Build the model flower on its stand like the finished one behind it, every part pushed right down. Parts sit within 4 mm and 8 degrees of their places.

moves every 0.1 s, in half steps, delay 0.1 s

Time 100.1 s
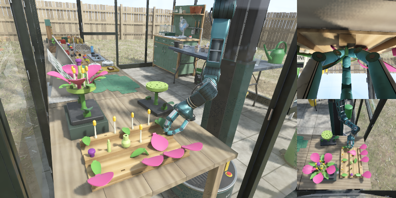C524 R525615419438569462516464408004t500489653i509505652m492505651e587569486

R495448515501498498500i485491490m514491492
R478444543503498492500i485490490m510493494
R464448570506496489500t500515491i486490490m510493494
R456454586507496488500t500516491i485489489m511493493
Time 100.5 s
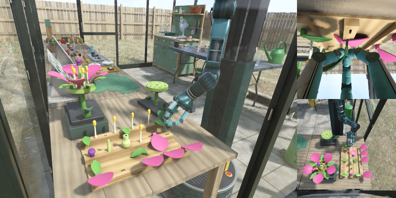C524 R524605423441571462516465408002t500489653i508505651m494504651e587570488

R451462593506496489500t500518489i483488487m513491491
R449464594506494489500i482487487m513491491
R446468595506494489500t500518489i483487487m513491491
R446472595505494491500t500517490i483487487m513491491
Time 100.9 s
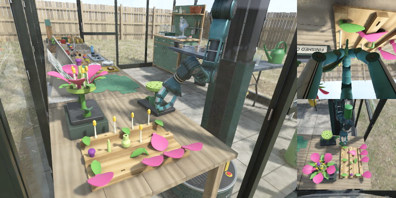C524 R514596442449577463517467407001t500489652i508505651m494503650e584571495

R446474595505496491500i483487487m513491491
R448476598503496492500i483487487m512491491
R449476599502494494500t500518490i483486487m512491492
R453478600501494496500i484486487m512491492
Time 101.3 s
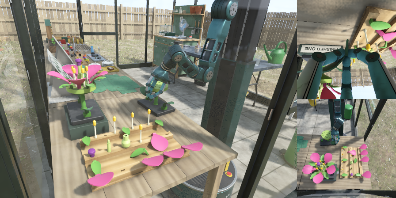C524 R502590462456582463519468407001t500489652i508505651m494503650e579571498

R458478604501496496500i484486487m512491492
R462480605501496498500i484486487m512491492
R470482606498494499500t501518489i484485487m511490492
R479488610t501518489i484485487m511490492
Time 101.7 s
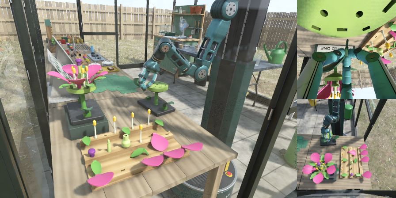C524 R494586481460583462521468408001t500489652i508505651m494503650e573570504

R493496612497496501500t501518489i484485487m511490492
R509504610497496503500t501518489i484485487m511490492
R526516605498498506500t501518489i484484486m511490492
R544530597497500508500t501518489i484484486m510491492
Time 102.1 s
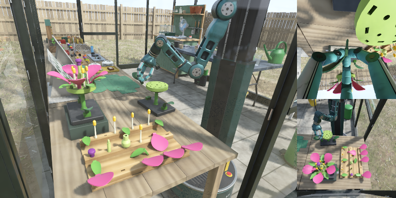C524 R491585507461582457526465410001t500489652i508505651m494503650e572570511

R559538585497502508500t501518489i484484487m510491493
R571544575497504509500t501518489i485484487m510491493
R580548567496504511500t501518489i485484487m510491493
R585548558495506513500t501518489i485484487m509491494
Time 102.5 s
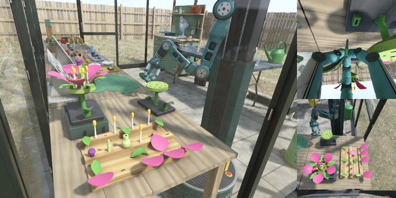C524 R502592526456578456527464411001t500489652i508505651m494503650e586572514

R582550544495508515500t501519489i485484487m509491494
R572554524491508520500t501519489i485484487m509491494
R541548498489508524500t501519489i485483487m509491494
R492534469492508523500t501519489i485483487m509491494
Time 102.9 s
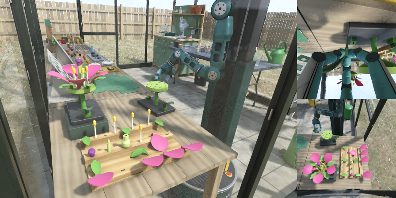C524 R519602536446570454527462411001t500489652i508505651m494504651e602573504

R461518454494506517500t501519489i485483487m508491494
R458508451494500511500t501519488i485483486m508491494
R471502462t501519488i485483486m508491494
R488500481t501519488i485483486m508491494
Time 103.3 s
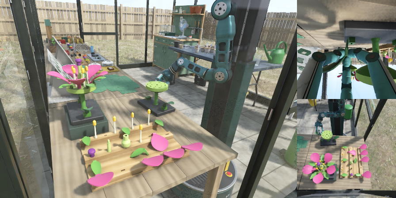C524 R515607529436560452529461412001t500489652i508505651m494504651e608572500

Rt501519488i485483486m507491494
Rt501519489i485483487m507491495
Rt501519488i485482486m507491495
R497500497499500504500t501515491i490486491m502494498
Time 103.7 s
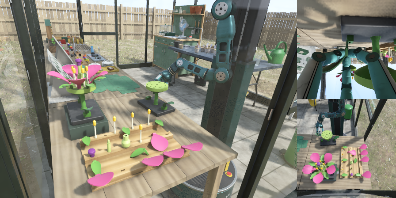C524 R513607525435559451530461413001t500490652i508505651m494504650e609572500

R491500490496498511500t501514492i491487492m502495499
R485502482494496517500t501514492i491487492m502495499
R482502479493494521500t501516490i490487491m502495498
R479502475493496519500t501517490i490487492m502494498
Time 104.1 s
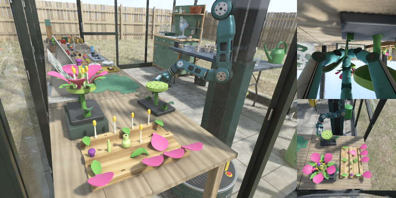C524 R511607523432553449534461414002t500489652i508505651m493504651e610571500

R476498472496498511500t501517491i490487492m502494498
R477498470t501516491i490487492m502494498
R482502479499500502500t501516491i490487491m502494498
R490506488t501516490i490487491m502494498
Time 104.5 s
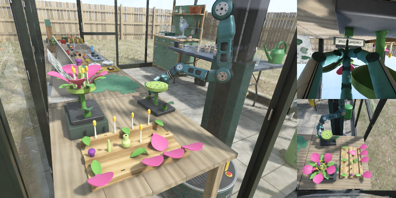C524 R506607518429545446539461417002t500489652i508505651m493504651e611571501

R496504494t501516490i490487491m502494498
Rt501516491i490487492m502494498
Rt501516491i490487491m502494498
Rt501516491i490487491m502494498
R500502500t501516491i490487492m502494498
R499508502t501516491i490487492m502494498
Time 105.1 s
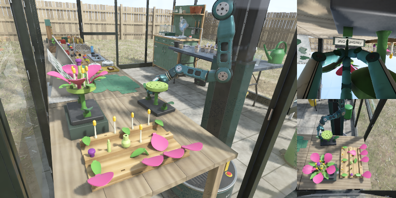C524 R505607516429545446539461417002t500489652i508505651m493504651e611571501

R503510503t501516491i490487492m502494498
R508506507t501516491i490487492m502494498
R507504505502500494500t501516490i490487491m502494498
R501504498510498484500t501518489i489486490m503494497
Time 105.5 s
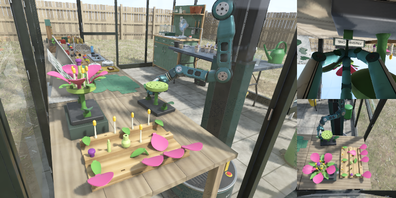C524 R505609516429544446539461417002t500489652i508505651m493504651e611571501

R496502494517498476500t501519488i487485488m505492496
R495502496517500476500t501520488i485483487m507491495
R494504498511502483500t501519488i484483486m508490495
R498508499t501519488i485483486m508491495
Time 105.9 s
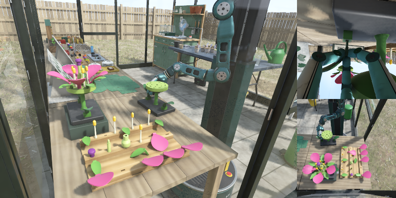C524 R504609516434556449536464414002t500490652i508505651m493504650e609572504

Rt501519488i485483486m507491495
R504508499t501519488i485483486m507491495
Rt501519488i485483486m507491495
R504508501t501519488i485483486m507491495
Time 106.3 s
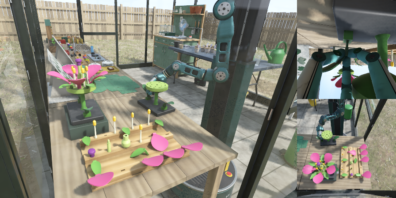C524 R504609516436560451534465413002t500490652i508505651m493504651e608572505

R504508501t501519488i485483486m506491495
R504512501t501527481i479480480m513487490
R503518499t501528480i478479478m514486489
R503522499t501527481i477479478m514486489
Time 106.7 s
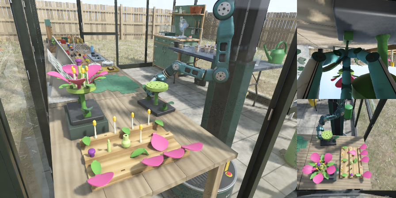C524 R504610516436560451534465413001t500490652i508505651m493504650e608572505

R503526499t501525483i477479479m514486490
R501530498t501525483i478479479m514486490
R501530498t501525483i478479479m514487490
R501532496t500522486m525485479
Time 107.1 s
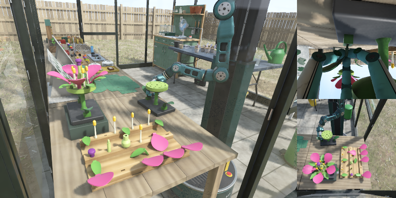C524 R503611515436559451534465413001t500490651i508504650m493504650e608572505

R499530497501498496500
R501520498
R504506499
R506500500
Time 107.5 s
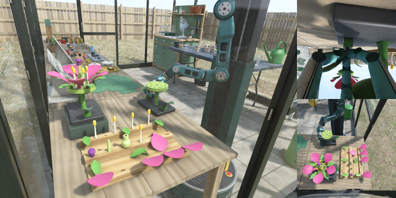C524 R503613515436559451534465413001t500490651i508504650m494503649e608572505

hold
hold
R502500501t500519489i479488484m520489485
R498498499t500507496i491495495m508495495
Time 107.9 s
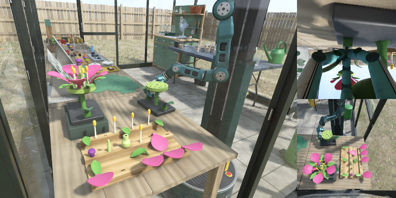C524 R504613515437560451534465413000t500490651i508504650m494503649e608572505

Rt500499500i501500500m499500500
R499498502
R503496510t500499500i501501500m498501500
R508494518t500499499i501501499m498501500
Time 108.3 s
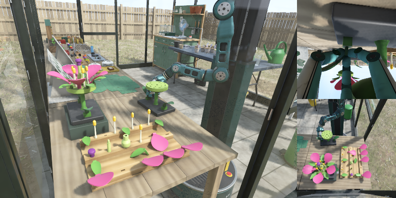C524 R504612516437560451534465413004t500487652i510505651m493504650e608572505

R514490531t500496499i504502499m495503500
R522486544t500494500i506503500m494504501
R529484560500502500500t500494500i505503500m493504502
R536482571t500497501i504502501
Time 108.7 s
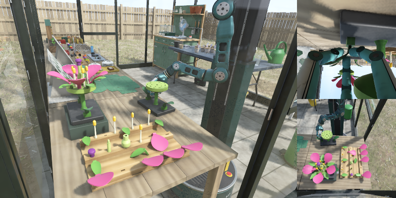C524 R507611521437560451534465413014t500484652i514508651m489507650e607572503

R538474578503498497500
R534468576506494494500i500500501
R515466552514490486500
R493468525518488479500m499501501
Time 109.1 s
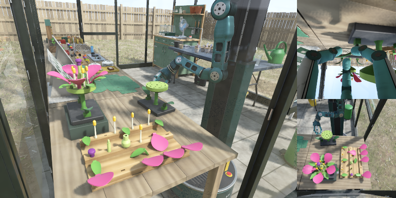C524 R514605537439562451534466413022t500480653i517510652m484509652e602573503

R475470499521486476500
R466472481523486477500
R462474469523486477500
R462478465521486476500
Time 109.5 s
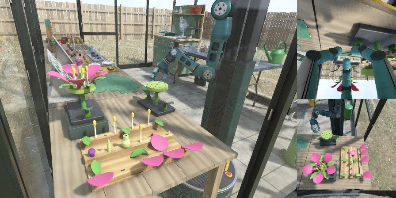C524 R512600539452576456537472412023t500480653i517510653m483510653e594573511

R461480460521488476500
R460484452523488478500
R464490440524488481500
R470496436521490484500
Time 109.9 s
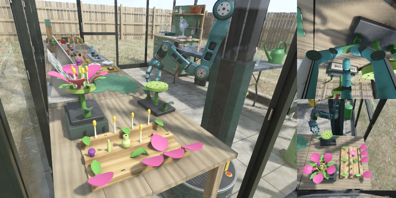C524 R503596530472591468542482411023t500480653i517510653m483510653e582572514

R483498458512494490500
R495498483
hold
R501500503
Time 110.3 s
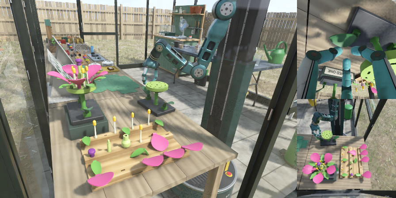C524 R500595521481595477545487412023t500481653i517510653m483510653e575571512

hold
hold
R500496500
R500484500e500484500
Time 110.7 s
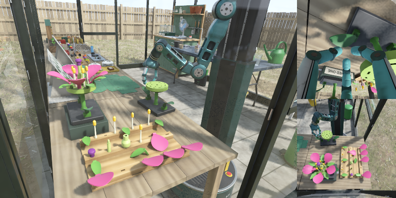C524 R500595522481595476545487412023t500481653i517510653m483510653e576571512

R500466500e500466500
R500452500e498456499
R500448500e496456501
R500452500e497458501
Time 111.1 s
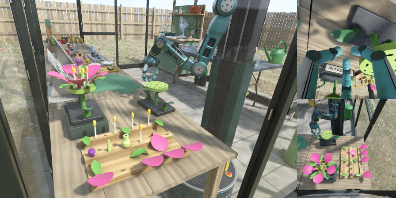C524 R500589522481595476545487412023t500481653i517510653m483510653e575565512

R500458500e500458500
R500464500e504458499
R500474500e507462498
hold
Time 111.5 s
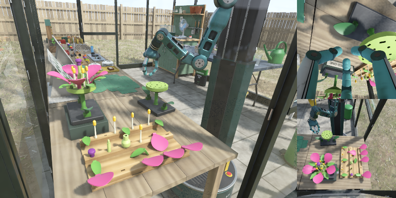C524 R500579522481595476545487412023t500481653i517510653m483510653e575556512

hold
hold
hold
hold
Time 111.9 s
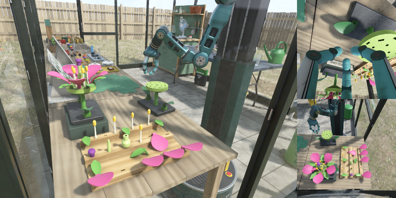C524 R500578522481595476545487412023t500481653i517510653m483510653e576553512

R501500462507498498500t500496500i503502500m497502500
R500502423513496494500t500493500i506503500m494503500
R502506401515496493500
R502508394513498494500
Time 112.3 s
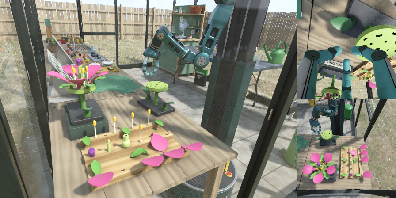C524 R500578514483597480546490412028t500477653i519511653m481511653e575553509

R507510394513498494500
R510510397512498496500
R512512396511498498500
R514516397511498498500
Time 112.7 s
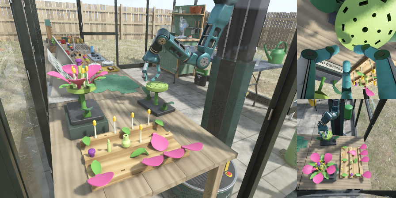C524 R501580492487599491547498412036t500474653i523513653m477513653e573552502

R518522398511498498500
R520526399511498500500
R522530399511496500500
R523530402511496500500
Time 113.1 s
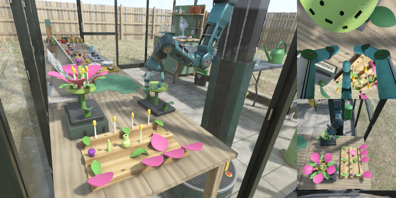C524 R505585471488599500548506413036t500474653i523513653m477513653e572550492

R523530406510498502500
R521528412510498502500
R518524426508496501500
R514516443506498502500
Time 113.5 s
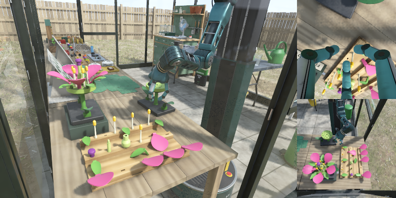C524 R510591451487599508550514415036t500474653i523513653m477513653e570547480

R509508469
R503502491500500500500
hold
hold
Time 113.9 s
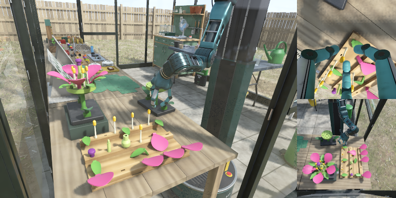C524 R512593443486598511551517415036t500474653i523513653m477513653e570544475

hold
R498528499501502496500
R498556499504506495500
R496574499506510494500
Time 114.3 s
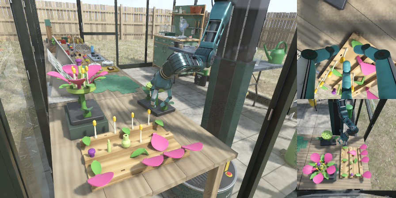C524 R512595444487598511551516415036t500474653i523513653m477513653e569544475

R496578499505510493500
R497568501
R499552502501504498500
R502536501
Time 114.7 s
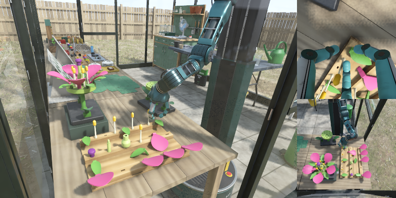C524 R512611444492599515546517413036t500474653i523513653m477513653e564539469

R502526501
hold
R498504499
hold
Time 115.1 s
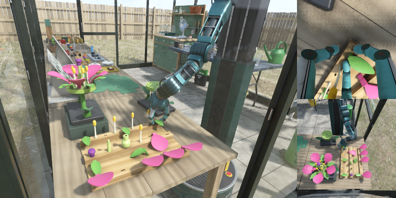C524 R512617444492598515545517412036t500474653i523513653m477513653e562536467

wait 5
Rm499501500
hold
hold
hold
Rt500505500i496497500m504498500
Rt500511500i491495500m509495500
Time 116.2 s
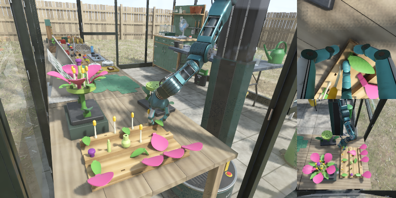C524 R512617444492599515545517412036t500474653i523513652m477513652e562536467

Rt500512500i489494500m510494500
Rt500502499i498499499m502499499
Rt500506497i492495496m508495496
Rt500512494i486492492m514492492
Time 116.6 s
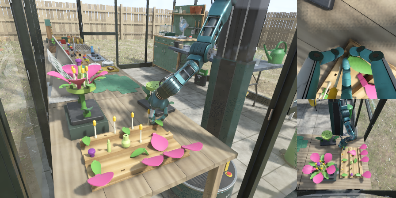C524 R512617444492598515545517412018t500483652i515509652m485509652e562536467

Rt500517493i480489489m520489489
Rm517490491
Rt500505498
hold
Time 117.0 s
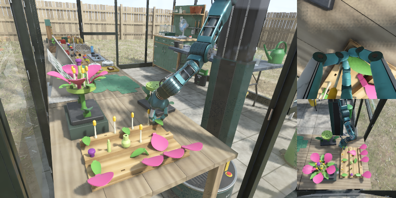C524 R512617444492598515545517412003t500497646i511507651m489507650e562536467

R500496500m516491490
R500490500
R500480500
R500470500
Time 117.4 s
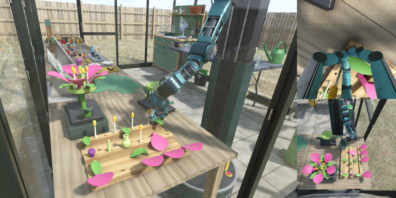C524 R512616444492598515545517412003t500497647i511507651m489507651e562537467

R501456503500498500500
R502438505
R507430517498496499500
R510436536497490497500m517491490
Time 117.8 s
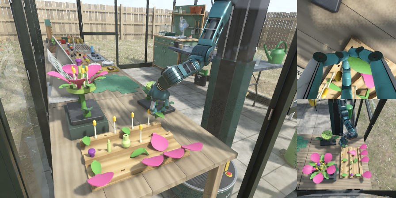C524 R512604444492599515546517413003t500497647i511507651m489507651e565540471

R516446555498486495500
R518450568496482494500
R518450579496480494500m517491490
R519448588496478494500i483491490m517491490
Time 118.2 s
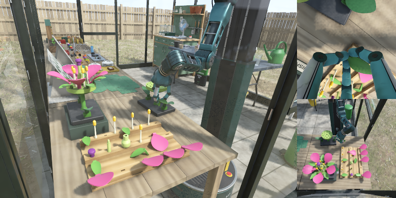C524 R515593456494599511556512418003t500497647i511507651m489507651e572548482

R522446591495476496500i483491490m517491490
R524446594495474496500i483491490m517491490
R524448594495476496500i483491490m517491490
R523450589495476496500i483491490m517491490
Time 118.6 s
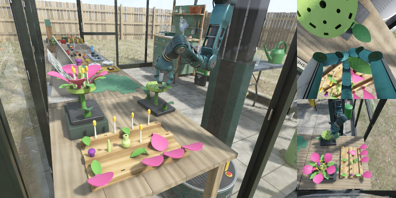C524 R520581475496600505570507429003t500497647i512507651m489507651e580553496

R521456578497478497500i483491490m517491490
R516466561499484497500i483491490m517491490
R511476540501490498500i483491490m517491490
R506488519i483491490m517491490
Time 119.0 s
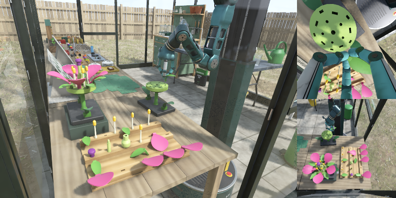C524 R524573490497600502579504439003t500497647i512507651m489507651e586555504

Ri483491490m517491490
Ri483491490m517491490
Rt500502499i483491490m517491490
Ri483491490m517491490
R500504500i483491490m517491490
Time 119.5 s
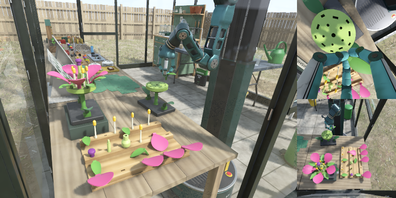C524 R524572492497600503580504440003t500497647i512507651m489507651e586555504

R499522497503496503500i483491490m517492490
R499544496506494506500i483491490m517492490
R501548498506496506500i483491490m517492490
R500538500i483491490m517492490
